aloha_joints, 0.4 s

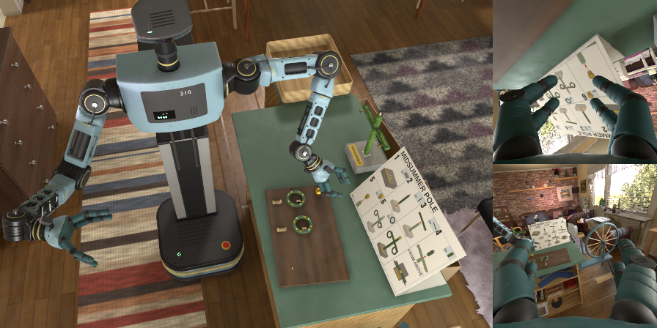R joints 23 27 19 93 -74 91 -140, 515 -237 426, 33 94 -8, 93 -34 -11, 112, tips 19 -66 131, 19 66 131, -19 66 131, -19 -66 131. L joints 74 98 -128 123 -2 -66 23, 328 556 119, 44 63 -64, -69 69 20, 45, tips 18 31 131, 19 -31 131, -19 -31 131, -19 31 131. Torso joints 832. Base. Camera 1091 53 1444, -58 11 -81, 21 98 -1
[1.299, 1.703, -2.233, 2.140, -0.029, -1.158, 0.395, 0.41, 0.018, 0.031, 0.131, 0.019, -0.031, 0.131, -0.019, -0.031, 0.131, -0.019, 0.031, 0.131, 0.394, 0.478, 0.331, 1.628, -1.296, 1.584, -2.450, 1.00, 0.019, -0.066, 0.131, 0.019, 0.066, 0.131, -0.019, 0.066, 0.131, -0.019, -0.066, 0.131, 0.832, 0.000, 0.000, 0.000]

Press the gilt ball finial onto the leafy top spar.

[1.189, 1.388, -2.162, 2.146, 0.348, -1.609, 1.008, 0.41, 0.018, 0.031, 0.131, 0.019, -0.031, 0.131, -0.019, -0.031, 0.131, -0.019, 0.031, 0.131, 0.394, 0.479, 0.332, 1.632, -1.295, 1.584, -2.447, 1.00, 0.019, -0.066, 0.131, 0.019, 0.066, 0.131, -0.019, 0.066, 0.131, -0.019, -0.066, 0.131, 0.831, 0.000, 0.000, 0.000]
